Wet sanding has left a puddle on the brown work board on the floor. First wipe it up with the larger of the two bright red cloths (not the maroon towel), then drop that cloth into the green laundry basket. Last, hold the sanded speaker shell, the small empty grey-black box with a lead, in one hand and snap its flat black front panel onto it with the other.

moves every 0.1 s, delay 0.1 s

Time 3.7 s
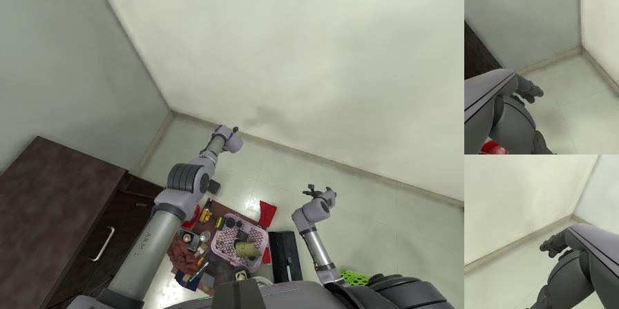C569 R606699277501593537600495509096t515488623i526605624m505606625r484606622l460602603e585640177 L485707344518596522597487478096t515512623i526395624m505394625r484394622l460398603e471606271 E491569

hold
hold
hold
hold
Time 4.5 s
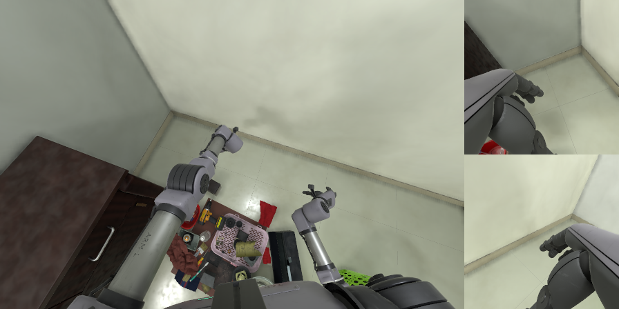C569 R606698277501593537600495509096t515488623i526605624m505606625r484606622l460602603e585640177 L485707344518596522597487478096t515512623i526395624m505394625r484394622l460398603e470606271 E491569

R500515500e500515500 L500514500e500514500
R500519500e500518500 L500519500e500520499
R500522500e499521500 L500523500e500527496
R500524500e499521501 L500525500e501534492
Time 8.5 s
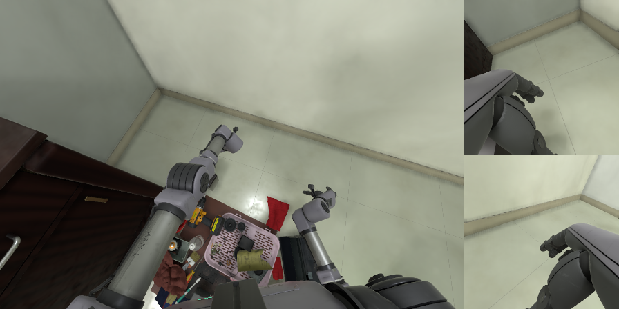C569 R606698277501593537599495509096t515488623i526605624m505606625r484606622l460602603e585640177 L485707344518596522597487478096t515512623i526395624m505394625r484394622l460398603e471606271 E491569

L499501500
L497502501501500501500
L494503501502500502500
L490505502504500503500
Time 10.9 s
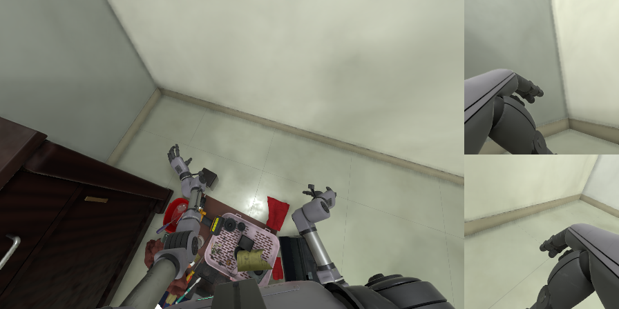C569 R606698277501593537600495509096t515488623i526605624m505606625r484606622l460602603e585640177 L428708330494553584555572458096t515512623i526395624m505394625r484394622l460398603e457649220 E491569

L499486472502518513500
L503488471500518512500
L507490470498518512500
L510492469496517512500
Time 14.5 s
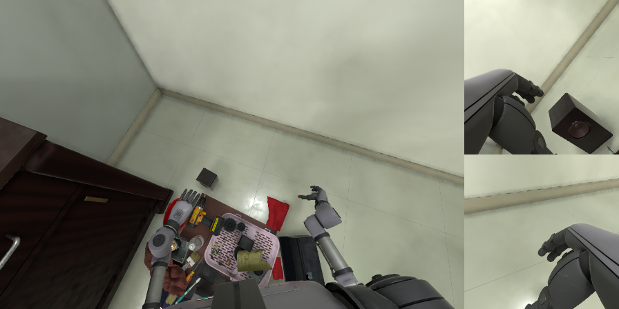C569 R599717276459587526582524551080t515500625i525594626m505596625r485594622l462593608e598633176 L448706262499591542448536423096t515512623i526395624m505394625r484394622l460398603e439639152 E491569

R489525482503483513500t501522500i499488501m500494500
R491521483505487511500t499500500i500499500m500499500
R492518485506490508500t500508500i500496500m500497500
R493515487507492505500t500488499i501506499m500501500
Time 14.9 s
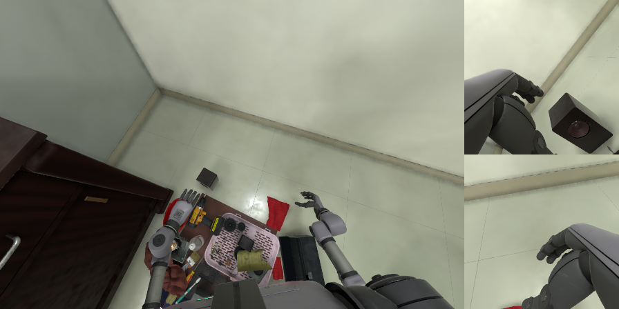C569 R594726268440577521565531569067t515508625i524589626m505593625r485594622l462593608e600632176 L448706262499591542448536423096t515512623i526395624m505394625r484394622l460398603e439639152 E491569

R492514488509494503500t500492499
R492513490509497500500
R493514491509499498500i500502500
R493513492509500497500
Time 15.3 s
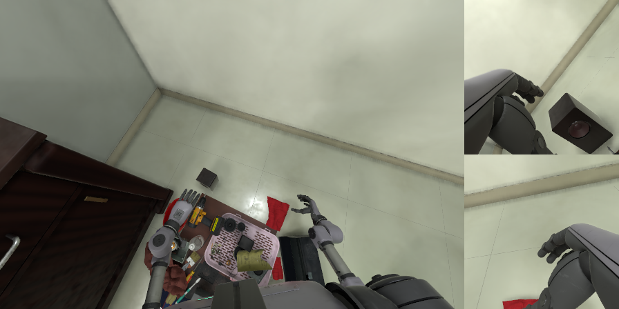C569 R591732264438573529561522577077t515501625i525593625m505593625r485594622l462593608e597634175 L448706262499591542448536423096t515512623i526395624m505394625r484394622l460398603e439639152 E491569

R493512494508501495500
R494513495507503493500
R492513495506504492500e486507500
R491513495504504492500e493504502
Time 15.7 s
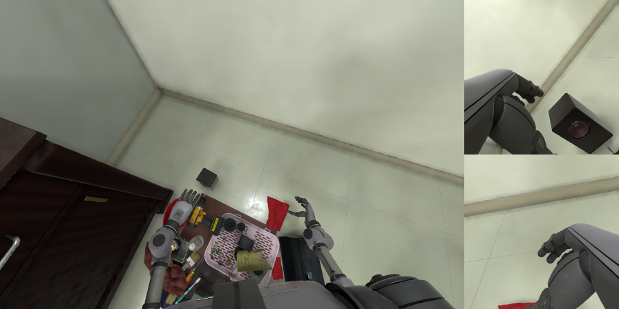C569 R588738262446575539565507576077t515500625i525593626m505593625r485594622l462593608e591636175 L448706262499591542448536423096t515512623i526395624m505394625r484394622l460398603e439639152 E491569

R492512496502505491500e492505501
R493512496501506489500
R492512496499507488500
R489512496497507488500
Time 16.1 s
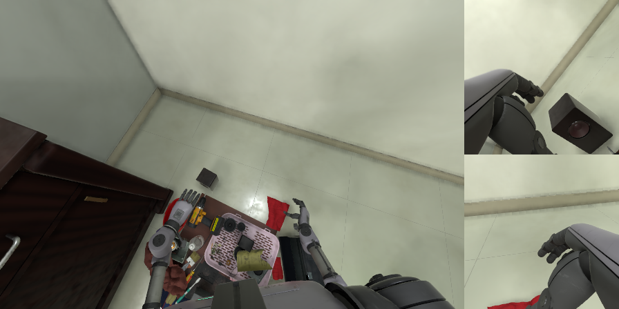C569 R585743260463581545572495569077t515500625i525593626m505593625r485594622l462593608e586639175 L448706262499591542448536423096t515512623i526395624m505394625r484394622l460398603e439639152 E491569

R488512497495507488500
R488511497492507489500
R488510496489507489500
R487507496486507490500
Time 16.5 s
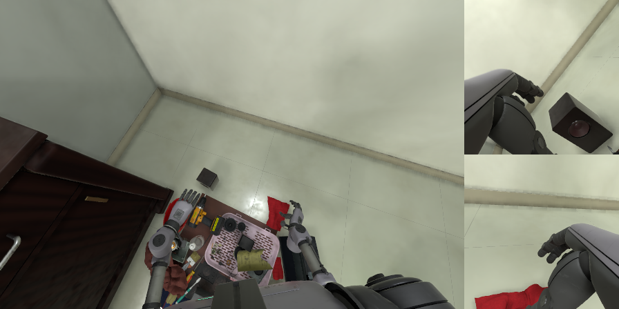C569 R581748258483591539578489561077t515500625i525593626m505593625r485594622l462593608e579642177 L448706262499591542448536423096t515512623i526395624m505394625r484394622l460398603e439639152 E491569

R486506496484507490500
R485506495482507492500
R486507495482506495500
R489511496485504497500
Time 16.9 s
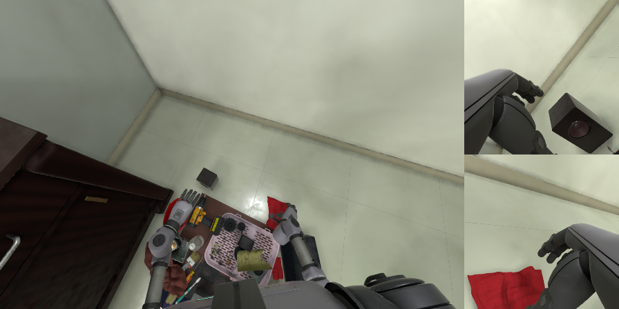C569 R575751255497599515583494555077t515500625i525593626m505593625r485594622l462593608e573645180 L448706262499591542448536423096t515512623i526395624m505394625r484394622l460398603e439639152 E491569

R493515498490502498500
R497514499495500499500
R500511500498500500500
R500507500
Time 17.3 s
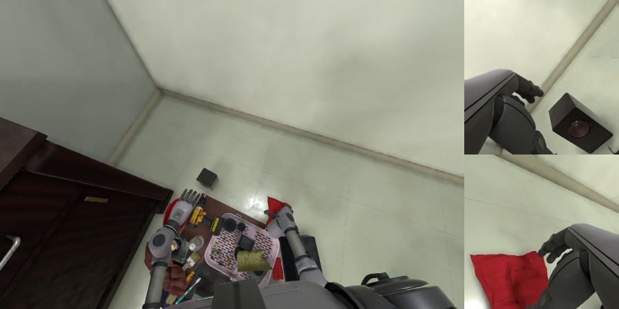C569 R573757255499600506584498554077t515500625i525593626m505593625r485594622l462593608e570647186 L448706262499591542448536423096t515512623i526395624m505394625r484394622l460398603e439639152 E491569

hold
hold
R500504501
R501510501
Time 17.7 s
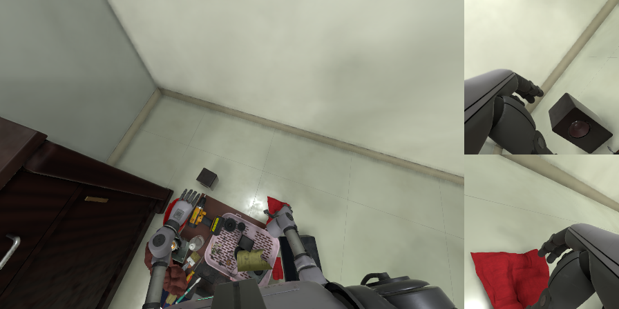C569 R573759254499600505584498554077t515500625i525593626m505593625r485594622l462593608e569648188 L448706262499591542448536423096t515512623i526395624m505394625r484394622l460398603e439639153 E491569

R501518502
R500523502
R499521502
R499517501
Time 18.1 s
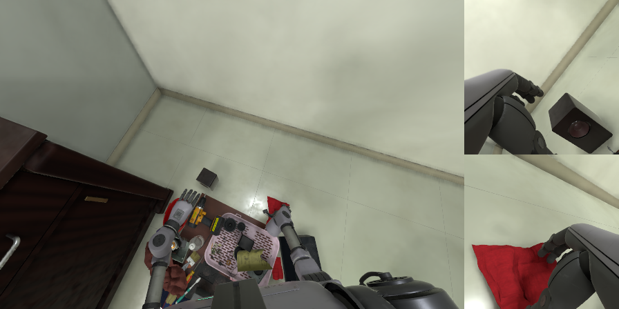C569 R573767255498600506584498554077t515500625i525593626m505593625r485594622l462593608e566650196 L448706262499591542448536423096t515512623i526395624m505394625r484394622l460398603e439639152 E491569

R500513500
R500510500
R500507500
R500504500
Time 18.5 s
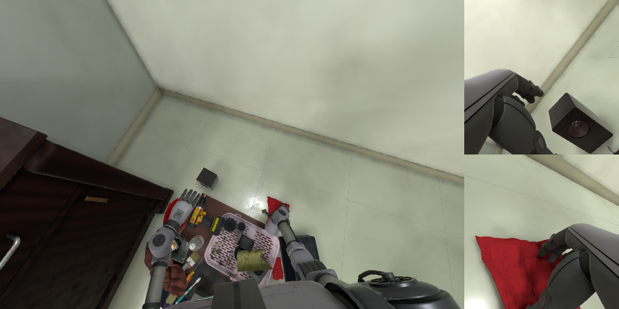C569 R573772255499600506584498554078t515500624i525593626m505593625r485594622l462593608e564652203 L448706262499591542448536423096t515512623i526395624m505394625r484394622l460398603e439639152 E491569

R500502500
Rm500501500
R499502499
Rt501502500
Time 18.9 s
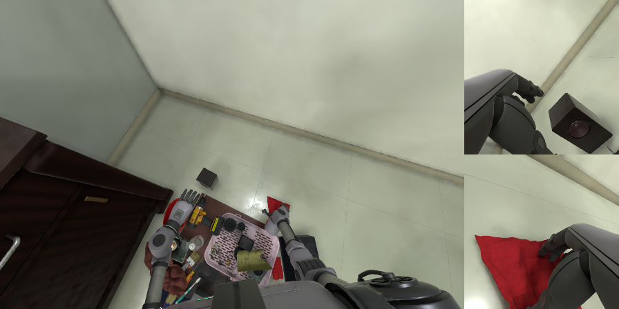C569 R573772256498600505584498554078t514499624i525593626m505592625r485594622l462593608e564652203 L448706262499591542448536423096t515512623i526395624m505394625r484394622l460398603e439639152 E491569

Ri500499500m500498501r500498500l502493502
R499501499t501506500i500496500m500495501r500495500l502490502
R499500499l502491501
Rt500506500i500496500m500495500r500495500l501494500
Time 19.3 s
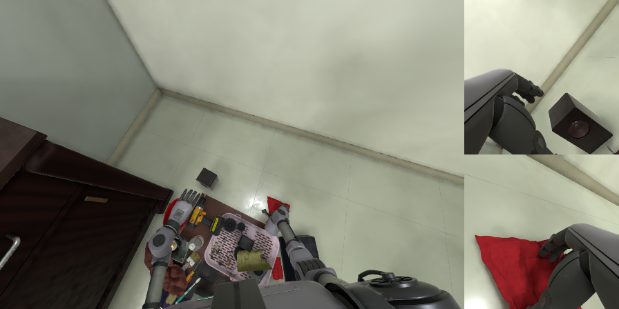C569 R573772255499600506584498554073t515503624i524590626m505591625r485590622l464583609e564652202 L448706262499591542448536423096t515512623i526395624m505394625r484394622l460398603e439639152 E491569

Rt500506500i500496500m500495500r500495500l501495500
R499500499500500500500t500506500i500496500m500495500r500495500l501495500
Rt500506500i500496500m500495500r500495500l501495500
Rt500506500i500496500m500495500r500495500l501495500
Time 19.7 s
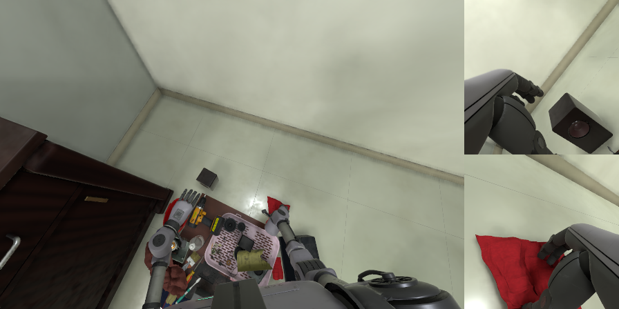C569 R573772255499600506584498554063t515508624i524586626m505586625r486584622l466577609e564652202 L448706262499591542448536423096t515512623i526395624m505394625r484394622l460398603e439639152 E491569

Rt500506500i500495500m500495500r500495500l501495500
Ri500495500m500495500r500495500l501495500
Rt500505500i500495500m500495500r500495500l501495500
Rt500505500i500495500m500495500r500495500l501495500
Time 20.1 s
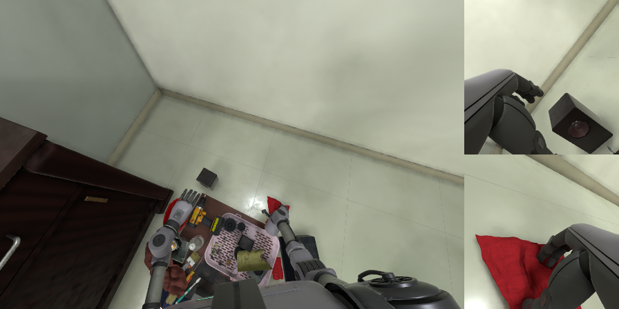C569 R573772255499600506584498554052t515513624i523580626m505580625r486578622l467571609e564651202 L448706262499591542448536423096t515512623i526395624m505394625r484394622l460398603e439639152 E491569

Rt500505500i500495500m500495500r500495500l501495500
Rt500505500i499495500m500495500r500495500l501495500
Rt500505500i499494500m500495500r500495500l501495500
Ri499494500m500495500r500495500l501495500
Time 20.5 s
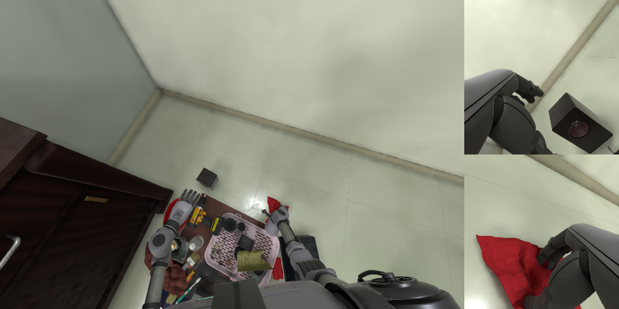C569 R573772255499600506584498554042t515517624i523573626m505575625r487571622l468565609e564652202 L448706262499591542448536423096t515512623i526395624m505394625r484394622l460398603e439639152 E491569

Rt500505500i499494500m500495500r500495500l501495500
Rt500505500i499494500m500495500r500495500l501495500
Rt500505500i499494500m500495500r500495500l501495500
Rt500505500i499494500m500494500r500495500l501495500
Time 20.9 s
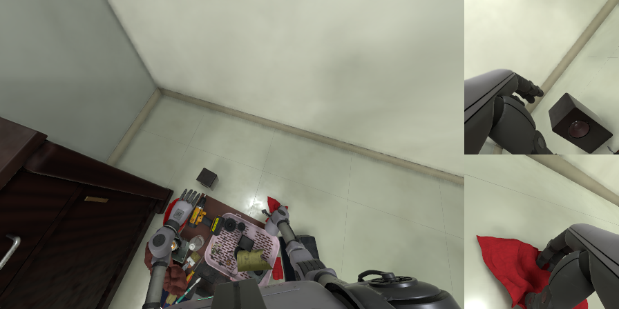C569 R573772255499600506584498554032t515521624i522566626m505569626r488565622l470559609e564651202 L448706262499591542448536423096t515512623i526395624m505394625r484394622l460398603e439639152 E491569

Rt500506500i499494500m500494500r500495500l501495500
Rt500506500i499493500m500494500r500495500l501495500
Rt500506500i499493500m500494500r500495500l501495500
Rt500507500i499493500m500494500r500495500l501495500
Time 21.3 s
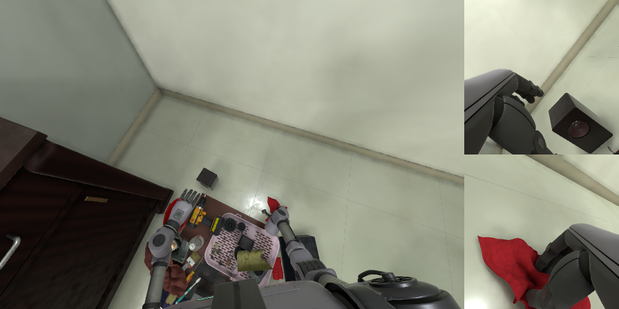C569 R573772255499600506584498554020t515525625i521559626m505562626r488559622l471553609e564651202 L448706262499591542448536423096t515512623i526395624m505394625r484394622l460398603e439639152 E491569

Rt500507500i499493500m500494500r500495500l501496500
R500500500t500508500i499492499m500494500r500494500
Rt500508499i499492498m500494499r500494500
Rt500508499m500494499r501494500
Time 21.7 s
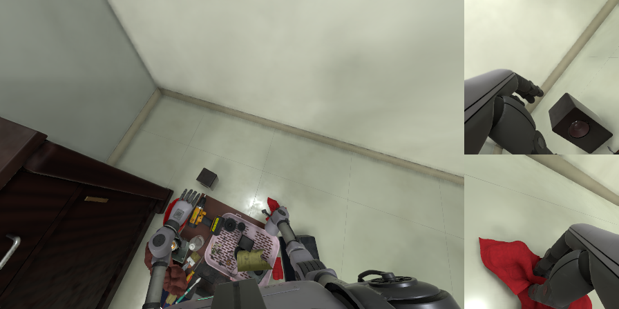C569 R573772255499600506584498554005t515532625i521550626m505555626r489552622l472549610e565651202 L448706262499591542448536423096t515512623i526395624m505394625r484394622l460398603e439639152 E491569

R500500500t500507500m500494500r500495500
Rt501507500m500495500
Rt501508499m500495500
Rt502513496i499493498m500497499
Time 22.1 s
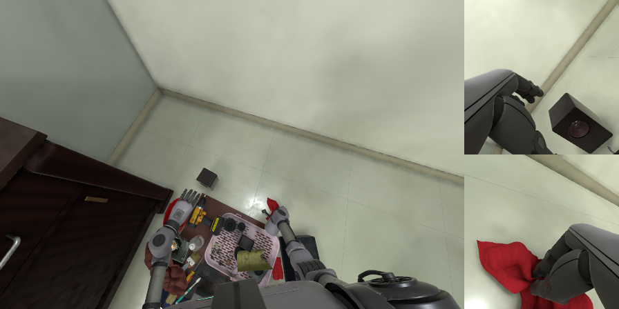C569 R573772255499600506584498554000t514536626i521550626m505549626r489548622l472549610e565651202 L448706262499591542448536423096t515512623i526395624m505394625r484394622l460398603e439639152 E491569

Rt504528488i499484493m500493496
Rt506541478i498477488m500489493
R500499500t507542476i498475487
R500498500t507541477
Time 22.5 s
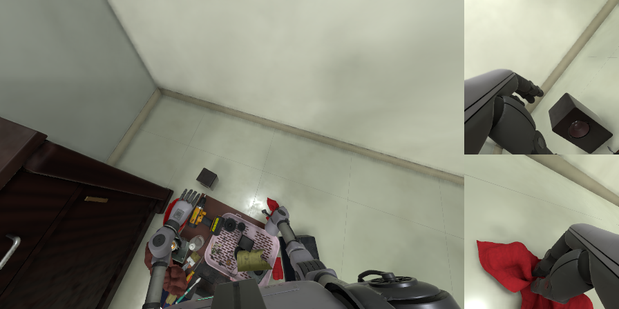C569 R573771255499600506584498554000t514538625i521550626m505549625r489547622l472549610e565651202 L448706262499591542448536423096t515512623i526395624m505394625r484394622l460398603e439639152 E491569

R501494501
R501488503
R500480506m500488493
R499471510
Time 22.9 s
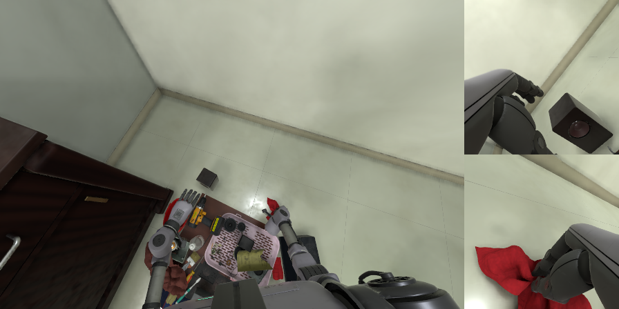C569 R573766257499600505584498554000t514539625i521550626m505549626r489547622l472549610e567650196 L448706262499591542448536423096t515512623i526395624m505394625r484394622l460398603e439639152 E491569

R500464514501501499500
R502459517502502499500t507541477
R507458520503503499500
R514459524505505499500
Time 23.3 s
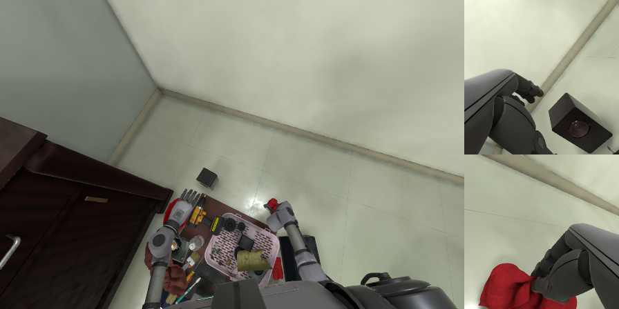C569 R574749264500600508586496551000t514539625i521550626m505549626r489547622l472549609e572647187 L448706262499591542448536423096t515512623i526395624m505394625r484394622l460398603e439639153 E491569

R521461526507507498500
R526461528509509497500
R527462529509510497500
R526462529509510497500
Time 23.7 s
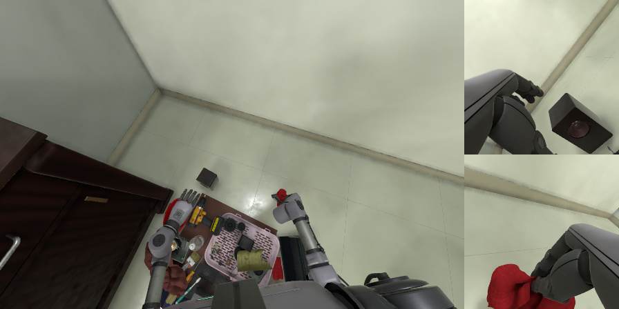C569 R585731276506598519591487539000t514539625i521550626m505549626r489547622l472549609e581646188 L448706262499591542448536423096t515512623i526395624m505394625r484394622l460398603e439639153 E491569

R526463528509509496500
R527462528509509496500
R527462528509509497500
R526462528509509497500
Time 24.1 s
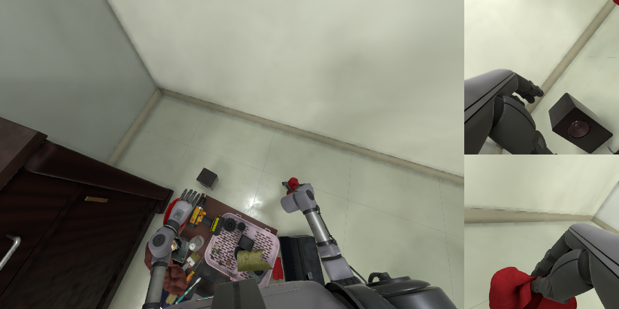C569 R597714289514594531595478523000t514539625i521550626m505549626r489547622l472549609e591644195 L448706262499591542448536423096t515512623i526395624m505394625r484394622l460398603e439639153 E491569

R523467524508509497500
R518472520507507497500
R512481514505505498500
R507489507503503499500
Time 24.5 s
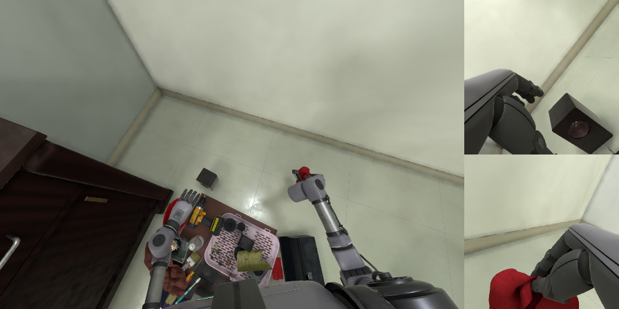C569 R605702298521590539596473510000t514539624i521550626m505549626r489547622l472549609e597643201 L448706262499591542448536423096t515512623i526395624m505394625r484394622l460398603e439639152 E491569

R503495503
hold
hold
hold
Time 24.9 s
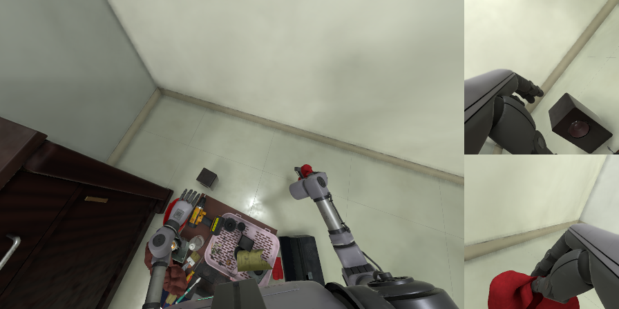C569 R606700299521589540596473509000t514539624i521550626m505549626r489547622l472549609e598642202 L448706262499591542448536423096t515512623i526395624m505394625r484394622l460398603e439639152 E491569

hold
hold
hold
hold
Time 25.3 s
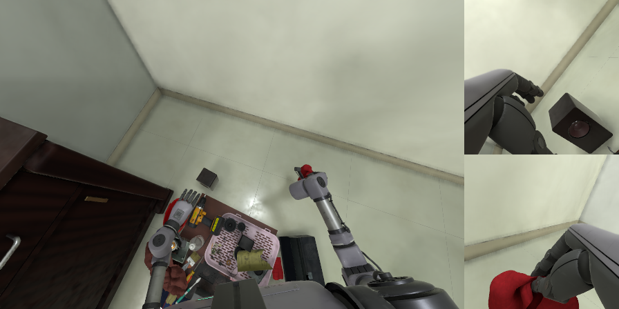C569 R606700299521589540596473509000t514539624i521550626m505549626r489547622l472549609e598642202 L448706262499591542448536423096t515512623i526395624m505394625r484394622l460398603e439639152 E491569

B498502500
B494505500
B489509500
B484514500
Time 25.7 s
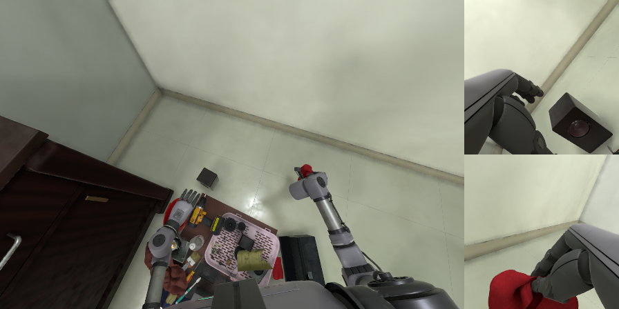C569 R606700300521589540596473509000t514539624i521550626m505549626r489547622l472549609e598643201 L448706263499591543448536423096t515512623i526395624m505394625r484394622l460398603e439639152 E491569

B479519500
B474523500
B470526500
B465531500
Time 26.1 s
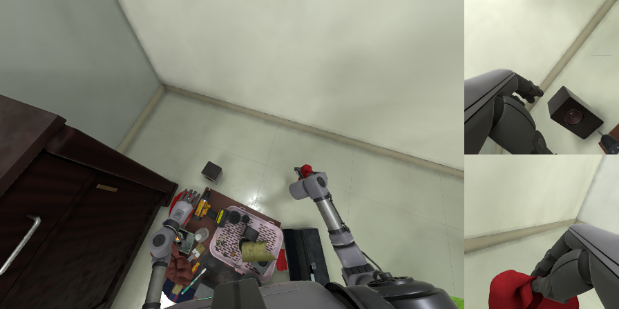C569 R606700299521589540596473509000t514539624i521550626m505549626r489547622l472549609e598643202 L448706263499591542448536423096t515512623i526395624m505394625r484394622l460398603e439639152 E491569

B461534500
B458537500
B455539500
B453541501
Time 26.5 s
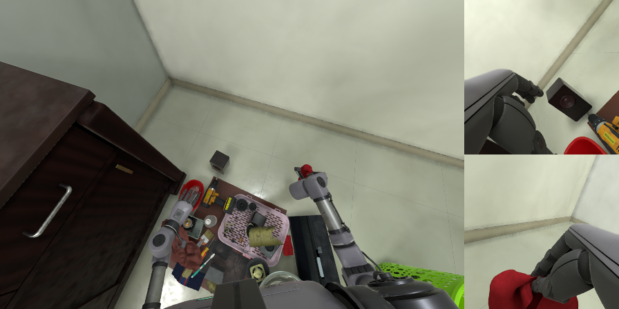C569 R606700299521589540596473509000t514539624i521550626m505549626r489547622l472549609e598642202 L448706262499591542448536422096t515512623i526395624m505394625r484394622l460398603e439639153 E491569

B450543501
B448545500
B447547500
B446548500
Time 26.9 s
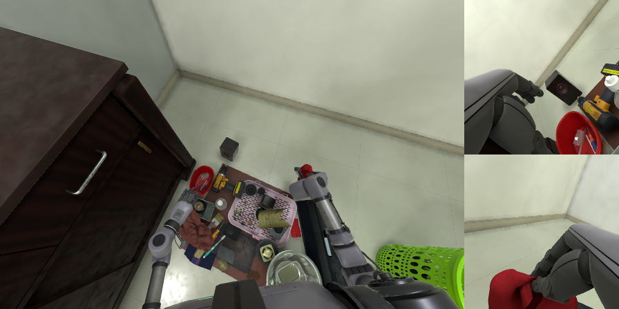C569 R606700299521589540596473509000t514539624i521550626m505549626r489547622l472549609e598643202 L448706263499591542448536423096t515512623i526395624m505394625r484394622l460398603e439639152 E491569

B447546500
B446547500
B447546501
B448545501
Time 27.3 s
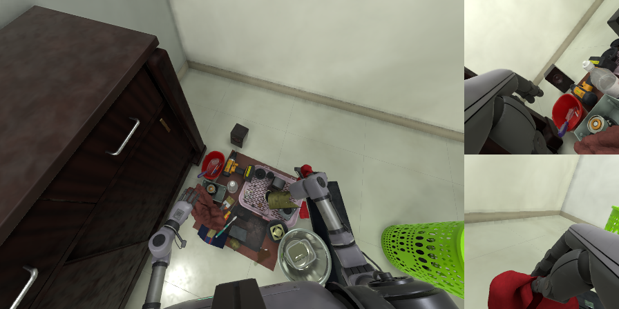C569 R606700299521589540596473509000t514539624i521550626m505549626r489547622l472549609e598642202 L448706262499591542448536423096t515512623i526395624m505394625r484394622l460398603e439639152 E491569

B449544500
B452542500
B456539500
B458537500
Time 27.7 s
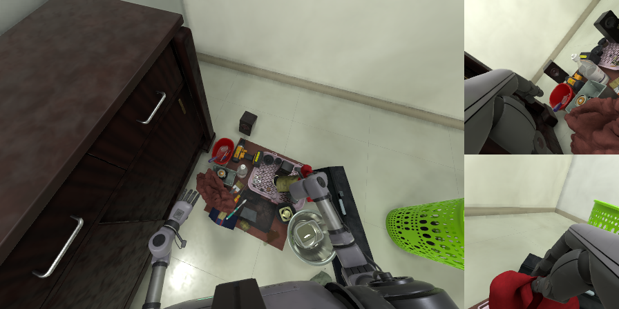C569 R606701299521589540596473509000t514539624i521550626m505549626r489547622l472549609e598642202 L448706262499591542448536422096t515512623i526395624m505394625r484394622l460398603e439639153 E491569

B462533500
B466530500
B470526500
B474523500
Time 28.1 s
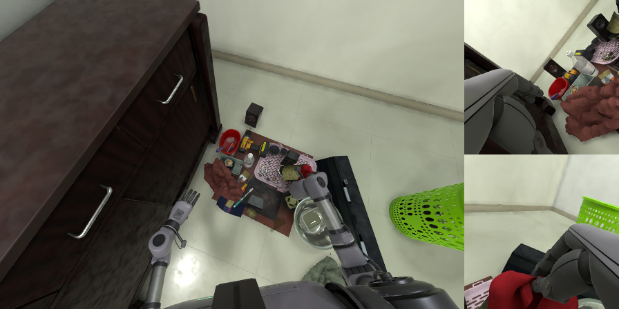C569 R606700299521589540596473509000t514539624i521550626m505549626r489547622l472549609e598642202 L448706262499591542448536422096t515512623i526395624m505394625r484394622l460398603e439639153 E491569

B479518500
B484514500
B489510501
B494505501
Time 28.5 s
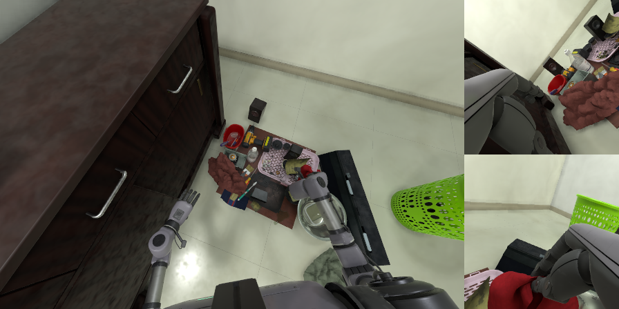C569 R606700299521589540596473509000t514539624i521550626m505549626r489547622l472549609e598642202 L448706262499591542448536422096t515512623i526395624m505394625r484394622l460398603e439639153 E491569

hold
hold
hold
hold
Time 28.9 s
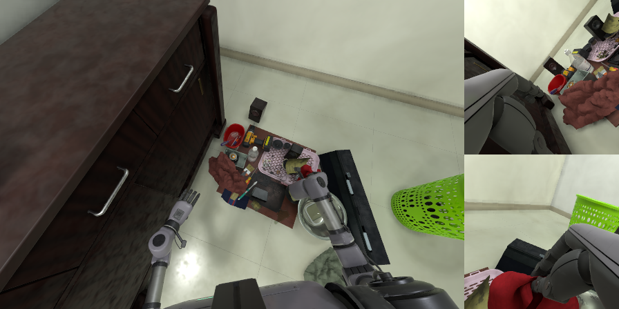C569 R606700299521589540596473509000t514539624i521550626m505549626r489547622l472549609e598643202 L448706263499591542448536423096t515512623i526395624m505394625r484394622l460398603e439639152 E491569

hold
hold
hold
hold
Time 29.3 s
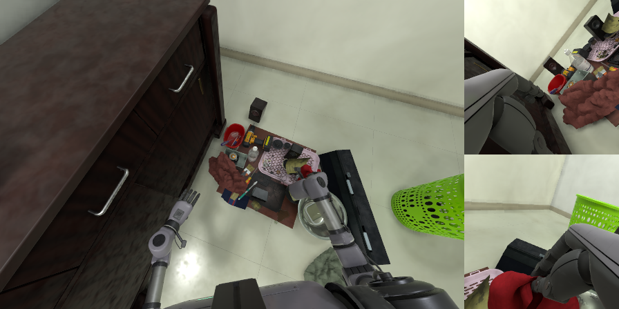C569 R606700299521589540596473509000t514539624i521550626m505549626r489547622l472549609e598642202 L448706262499591542448536423096t515512623i526395624m505394625r484394622l460398603e439639153 E491569

hold
hold
hold
hold
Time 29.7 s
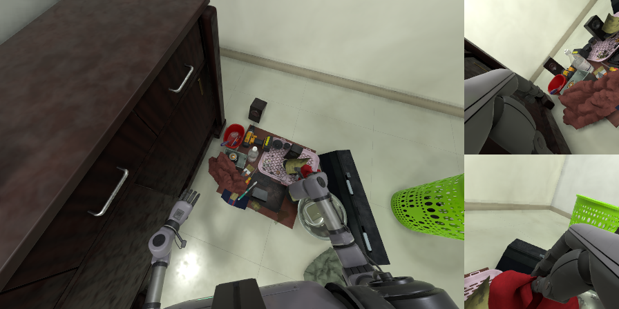C569 R606700299521589540596473509000t514539624i521550626m505549626r489547622l472549609e598642202 L448706262499591542448536423096t515512623i526395624m505394625r484394622l460398603e439639152 E491569

hold
hold
hold
hold
